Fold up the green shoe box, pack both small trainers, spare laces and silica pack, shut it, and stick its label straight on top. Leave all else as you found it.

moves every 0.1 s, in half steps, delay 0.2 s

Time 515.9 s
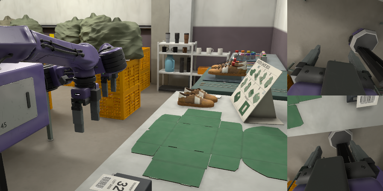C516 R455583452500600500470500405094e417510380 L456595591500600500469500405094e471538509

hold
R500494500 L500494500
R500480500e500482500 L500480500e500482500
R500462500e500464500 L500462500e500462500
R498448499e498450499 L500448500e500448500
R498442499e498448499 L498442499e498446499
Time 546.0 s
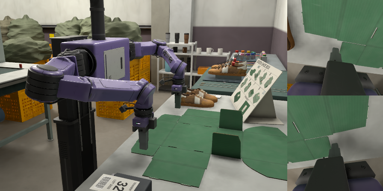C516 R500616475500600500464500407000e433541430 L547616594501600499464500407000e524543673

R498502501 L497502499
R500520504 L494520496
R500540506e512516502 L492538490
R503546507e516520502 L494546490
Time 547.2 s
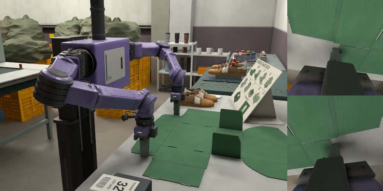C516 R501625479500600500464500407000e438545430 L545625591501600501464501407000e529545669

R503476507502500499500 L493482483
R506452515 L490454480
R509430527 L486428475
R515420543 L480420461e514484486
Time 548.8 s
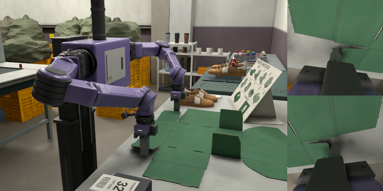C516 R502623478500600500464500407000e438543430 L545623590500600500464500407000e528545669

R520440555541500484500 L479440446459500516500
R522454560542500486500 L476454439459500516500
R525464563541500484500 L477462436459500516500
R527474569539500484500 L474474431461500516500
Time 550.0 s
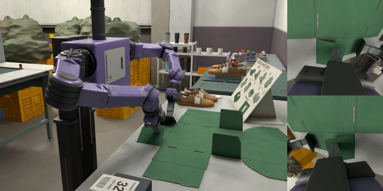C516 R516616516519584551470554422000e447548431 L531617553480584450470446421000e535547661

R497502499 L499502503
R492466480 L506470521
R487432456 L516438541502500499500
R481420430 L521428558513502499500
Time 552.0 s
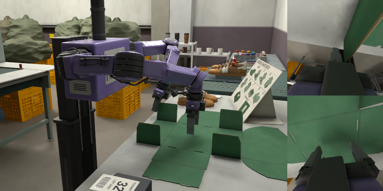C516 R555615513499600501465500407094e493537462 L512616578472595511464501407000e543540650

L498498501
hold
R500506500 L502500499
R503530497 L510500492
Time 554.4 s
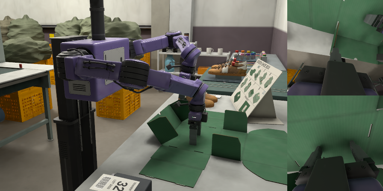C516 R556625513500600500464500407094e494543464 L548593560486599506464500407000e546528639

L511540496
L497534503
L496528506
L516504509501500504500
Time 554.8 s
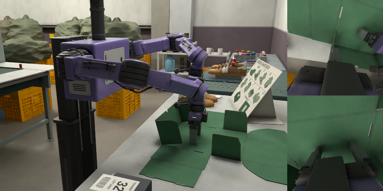C516 R556625513500600500464500407094e494543464 L557596556491599504464501407000e547530635

L545482510500500500500
L583482508494500491500e500504504
L609494504491500484500e502510499
L620514498492500480500e506520489
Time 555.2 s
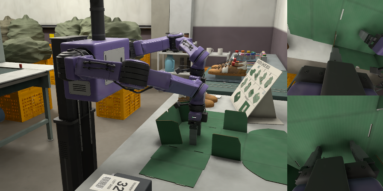C516 R556625513500600500464500407094e494543464 L561595557491599505464501407000e547530635

L623524490494500479500e509528479
L620534478493500477500
L617542470491500478500
L614546463490500476500
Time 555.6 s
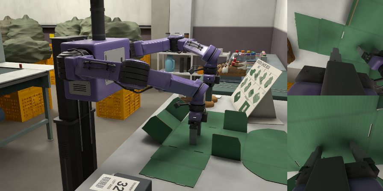C516 R556625513500600500464500407094e494543464 L581595557502600500464500407000e548533634

L613546459490500476500e508536445
Re498506501 L610548458490500476500e507542437
L610548458490500476500e504544429
L608544457493500481500e496542413
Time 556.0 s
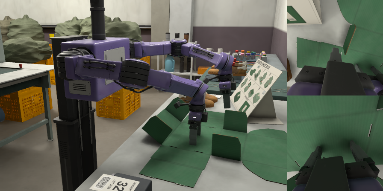C516 R556625513500600500464500407094e494542464 L603603550515599494465500407000e550539624

L600542460497500486500
L571530472
hold
L511506496
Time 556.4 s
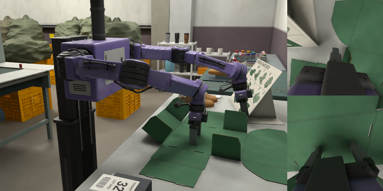C516 R556625513500600500464500407094e494543464 L623611543526596490465500407000e550547607

hold
hold
hold
hold
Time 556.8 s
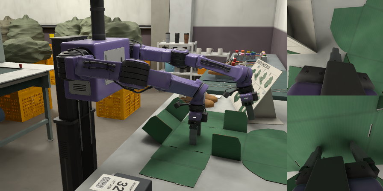C516 R556625513500600500464500407094e494543464 L627613542528596490465500406000e549549601

L501502497
hold
hold
hold
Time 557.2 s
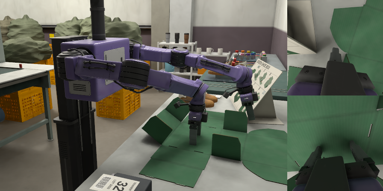C516 R556625513500600500464500407094e494543464 L627613541528595490465501406000e549549601

R500514500 L508508471498506494500
R500518500 L511512442496512489500
R499520498 L502516424496512489500
L491514430497508493500
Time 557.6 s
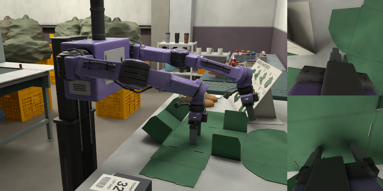C516 R556625513500600500464500407094e494543464 L627614538530595488463500407000e548549599

L489510455
L489506483
L491504499
L493502505
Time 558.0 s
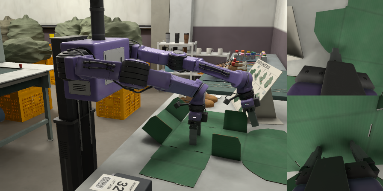C516 R556625513500600500464500407094e494543464 L626615528533593486458501409000e544551589

L491492506
L487478505e514488540
L480464510501500504500
L475456512502500506500
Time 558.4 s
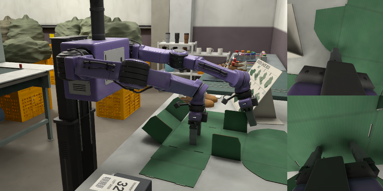C516 R556625513500600500464500407094e494543464 L623614529534593485458501409000e546550594

L467448515503500507500
L460442518503500507500
L449440524504500509500
L438442529504500511500e507464560
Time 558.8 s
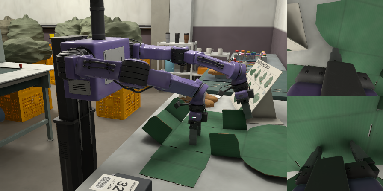C516 R556625513500600500464500407094e494542464 L618605531531594486458501409000e549545602

L427454533505500513500
L421466534506500515500
L417484535506500515500
L416498532508500514500e496486549
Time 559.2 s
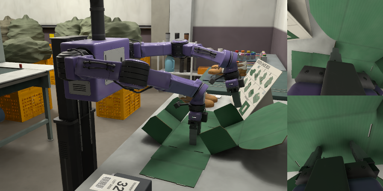C516 R556625513500600500464500407094e494543464 L606595537526596489458500409000e550538614

L418516531508500514500e496498545
L424528526506500515500
L434538524505500513500
L445542520504500511500
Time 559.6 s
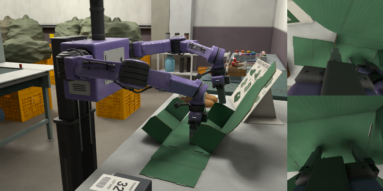C516 R556625513500600500464500407094e494543464 L590594543518598492458501409000e550534624

L468538511
L488532503
hold
L507520497501500502500
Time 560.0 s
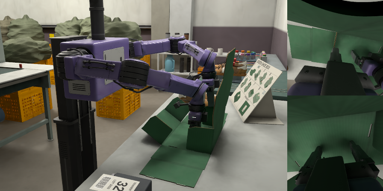C516 R556625513500600500464500407094e494543464 L580598547513599494458500409000e549534629

hold
L511516496
hold
R497512499500500500496
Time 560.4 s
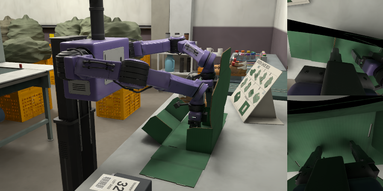C516 R556625513500600500464500407094e494543464 L579599547512599495458501409000e549534629

R486476497499502498500e489482483 L507516495e501506497
R471432498499502496486e477454468 L503516497e502512499
R464390497496504491500e467428461 L499512498
R455380490495504487490e458418459
R446396468494506485500e439428445
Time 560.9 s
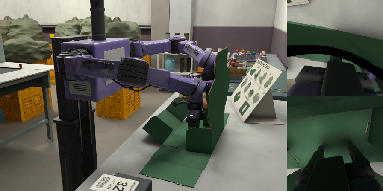C516 R554620513502600499464500407080e492539461 L579599546512599495458501409000e549534629

R440416442494506485500e422442434
R431444420493506488500e408466427
R423470415494506491500e399484426
R412510442496504495500e416506441
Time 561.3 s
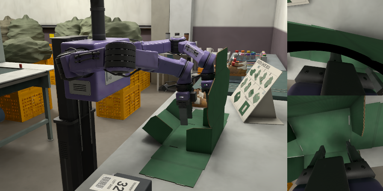C516 R544601508511599496461501408070e482526451 L579599546513599495458501409000e549535629

R406544481
R408570517
R417576535499500503490
R445564529e507526497
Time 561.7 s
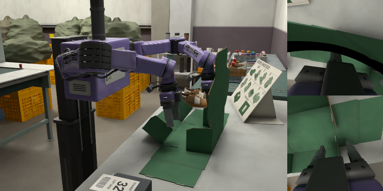C516 R528600497516598493458500409070e466526440 L579599546513599495458501409000e549535629

R475546514501500502480
R500526500
R511514496
R522504491
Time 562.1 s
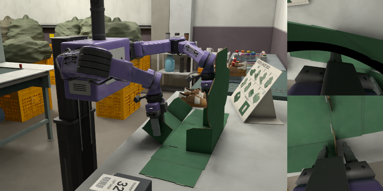C516 R517612502515599493458500409050e466530439 L579599546513599495458501409000e549535629

R536502483500500500500
R549504476
R556506473
R554510474502500506500e516512509
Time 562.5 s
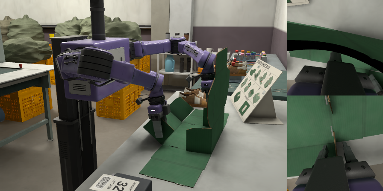C516 R520613501516599493459500409050e467530440 L579599546513599495458501409000e549535629

R551514477506500510500e519516510
R548518479508500514500e522518511
R546522480509500516500e524522512
R542526481507500517500
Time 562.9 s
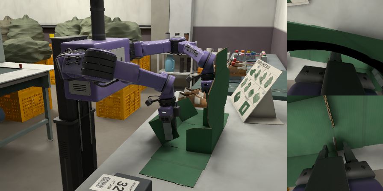C516 R530614496512599494459500409050e470532441 L579599546513599495458501409000e549535629

R540530482506500515500
R536530483504500509500
R533528485
R522520489
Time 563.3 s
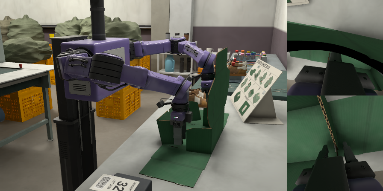C516 R538618493502600499459500409050e475535444 L579599546513599495458501409000e549535629

hold
hold
hold
R500504500500500500460
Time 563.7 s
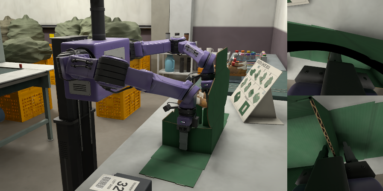C516 R542621491500600500459500409050e477537446 L579599546513599495458501409000e549535629

R500504500500500500460
R502504499500500500460
R500506500500500500485
hold
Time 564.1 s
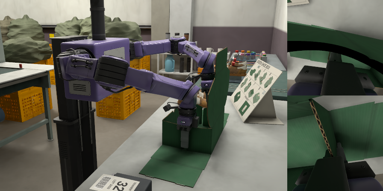C516 R542621491499600500459500409007e478537446 L579599546513599495458501409000e549535629

hold
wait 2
L490484528497502503500
L480460558492502507500
L490448584481502512500
